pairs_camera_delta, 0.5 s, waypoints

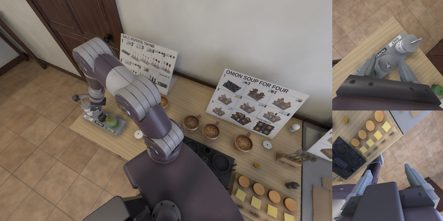R 436 404 363, 1 51 86, 57 70 -42, 94. L -399 1 801, -41 53 74, -22 -85 48, 62. Base. Head 55 60. Camera 1690, 0 -50 -87

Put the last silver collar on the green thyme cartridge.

R: position x=+0 y=+0 z=+0 rotation rx=+0.0 ry=-0.1 rz=+0.1 | L: position x=+8 y=-26 z=-44 rotation rx=+0.0 ry=+0.5 rz=+0.9 | base forward=+0 left=+0 turn_left=+0.0 | head pan=-0.1 tilt=+0.0
